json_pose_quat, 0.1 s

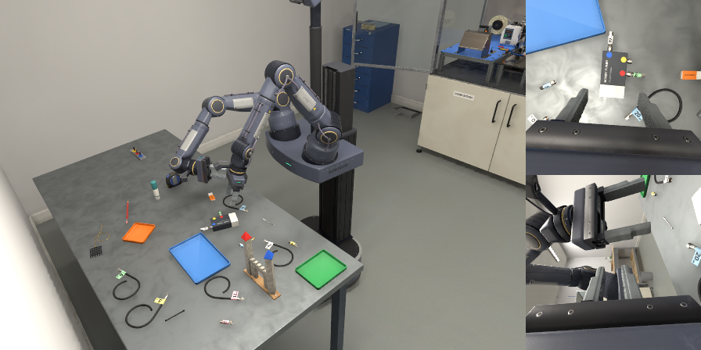R 498 46 182, -62 78 -4, 8 1 -100, 24. L 529 156 132, 32 -8 -94, -24 -97 0, 76. Base. Camera 1006 1360 1070, -39 -74 -55, -86 51 -8
{"right": {"position": [0.498, 0.046, 0.182], "rotation": [0.662, -0.672, -0.263, 0.205], "gripper": 0.024}, "left": {"position": [0.529, 0.156, 0.132], "rotation": [0.022, 0.978, -0.120, 0.167], "gripper": 0.076}, "base": [0.000, 0.000, 0.000]}

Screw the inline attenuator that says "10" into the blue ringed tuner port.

{"done": true}
